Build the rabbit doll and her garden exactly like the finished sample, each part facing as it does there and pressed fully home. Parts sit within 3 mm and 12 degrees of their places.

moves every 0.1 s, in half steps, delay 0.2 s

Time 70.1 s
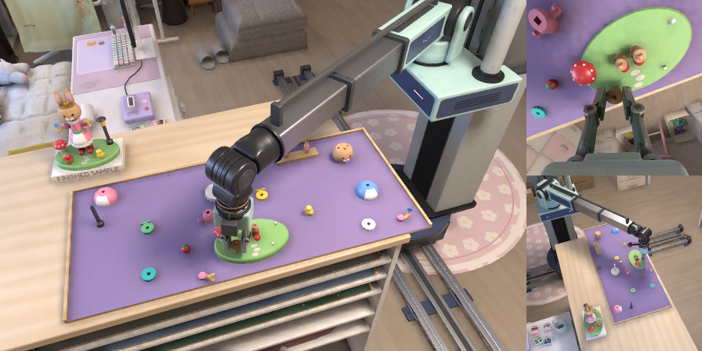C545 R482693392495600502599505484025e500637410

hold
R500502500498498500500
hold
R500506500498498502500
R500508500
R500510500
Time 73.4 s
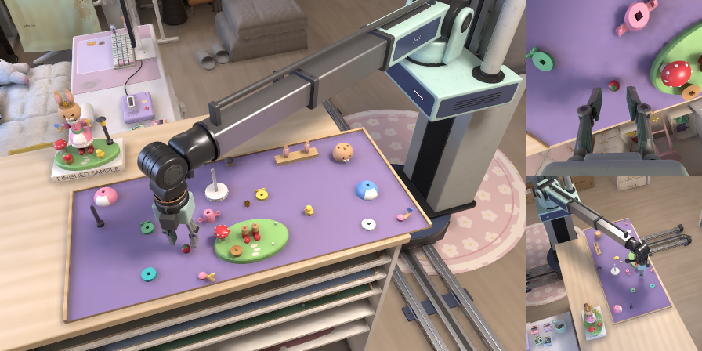C545 R452693397500600500599500485038e470637414

hold
R500500500
R500504500
R500510500
R500518500
R500528500
R500532500
R500530500
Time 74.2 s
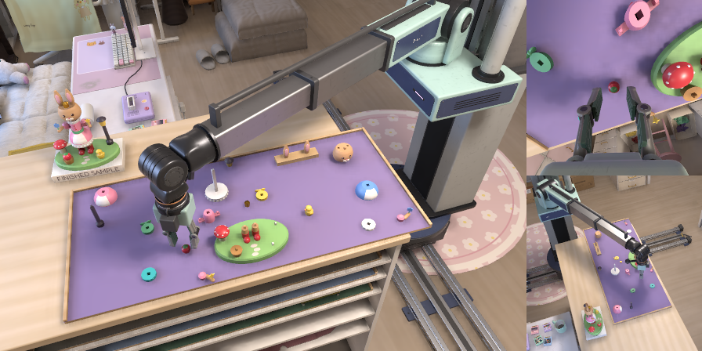C545 R452695397500600500599500485038e470639414

R500524500
R500518500
hold
R500506500
hold
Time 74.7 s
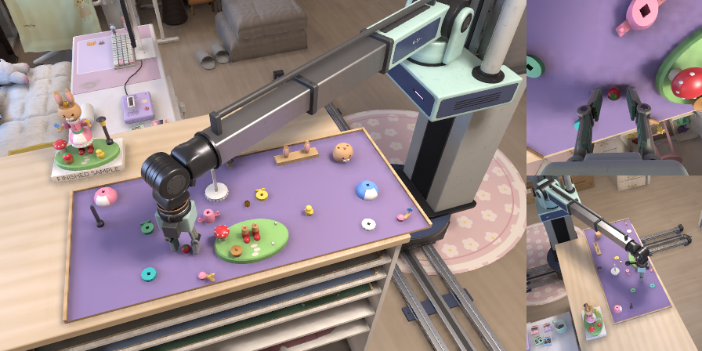C545 R452700397500600500599500485038e470643414

R500500500500500500462
hold
hold
R500500500
hold
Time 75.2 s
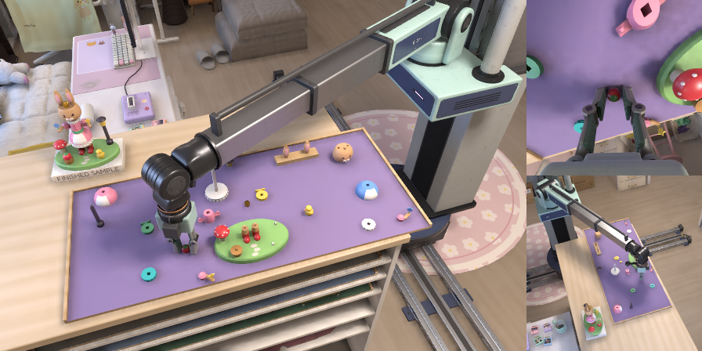C545 R452700397500600500599500485019e470644414

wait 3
R500482500
R500460500496500500500
R500428500486500496500
R502404500475500493500
R502388500455500489500
R504380500437500484500
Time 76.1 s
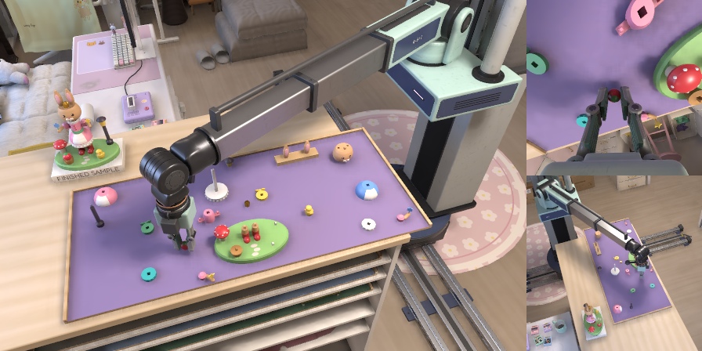C545 R452693397501600496599499485019e470636417

R504384500422500481500
R504390500412500477500
R504398500406500477500
R504402502402500476500
R504408502400500476500
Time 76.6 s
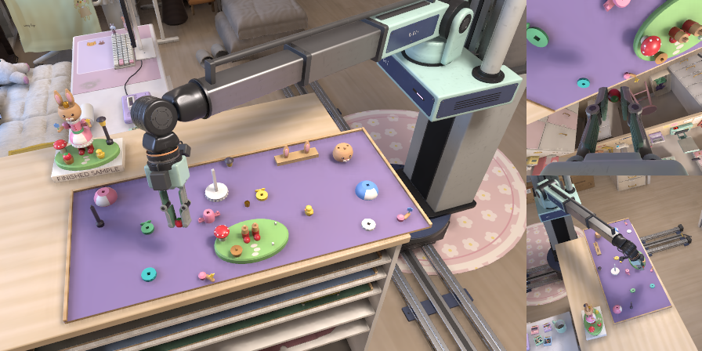C545 R453671397512588453598481490019e465624441

R503412504400500476500
R502418504400500474500
R501422508400500474500
R501426508398500474500
R499430510398502474500
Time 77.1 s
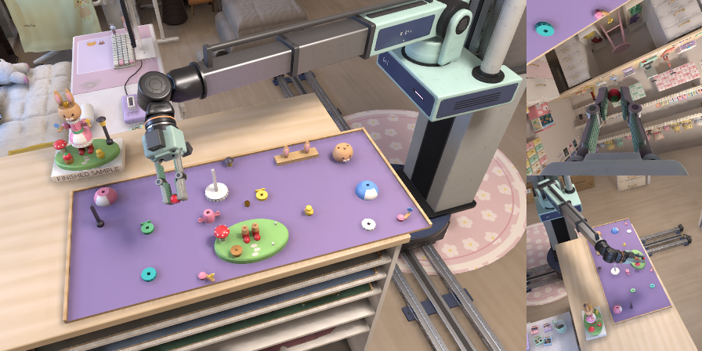C545 R454653397524537410593464509019e462636462

R501434510402502476500
R499442512410502477500
R499456512426502481500
R499470508443500485500
R500482504465500492500
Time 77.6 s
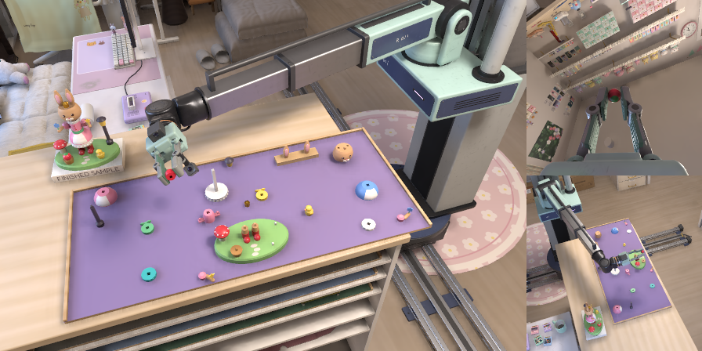C545 R454639399524471407586462534019e462656464

hold
hold
hold
hold
R504506497512500503500
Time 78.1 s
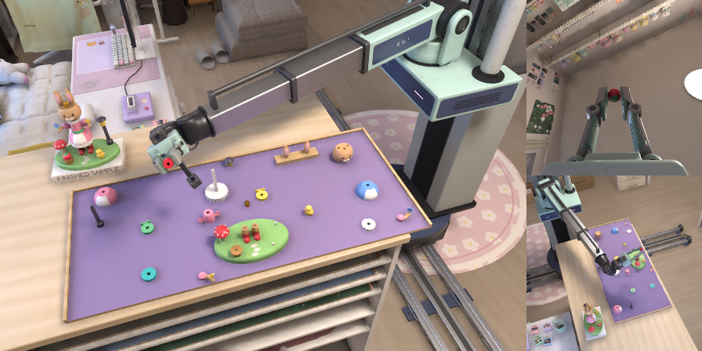C545 R454636400522452415584466541019e463662461

R513512493525500509500
R524522489546502516500
R534532486564502524500
R540544485579500528500
R544550483589498533500
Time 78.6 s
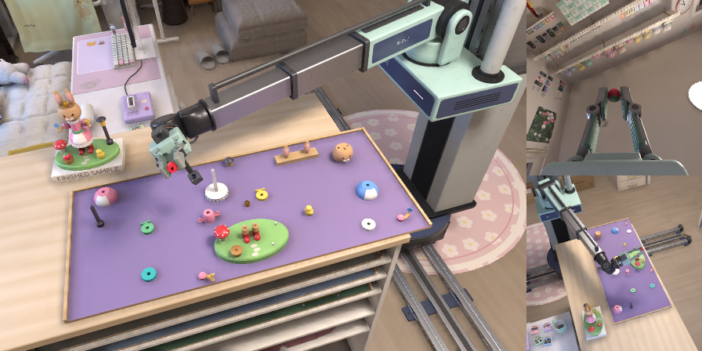C545 R457639398524471407587464534019e465655464

R544556485593498533500
R544558485595496534500
R542560487595496534500
R542562489595494534500
R542566489595492534500
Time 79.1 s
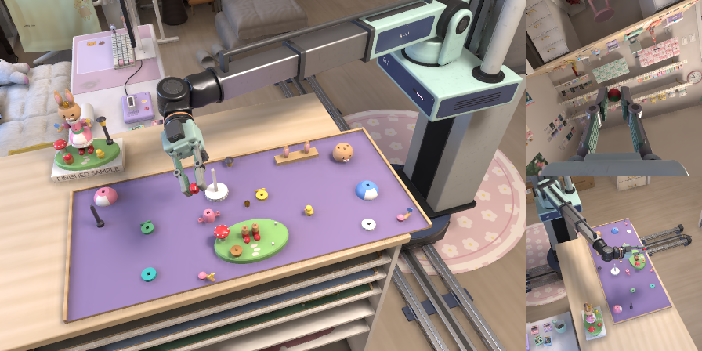C545 R467651394525542413595471514019e473632459

R541570491595490532500
R541576491595488530500
R541582493593488527500
R539590493591488527500
R537598494586488524500
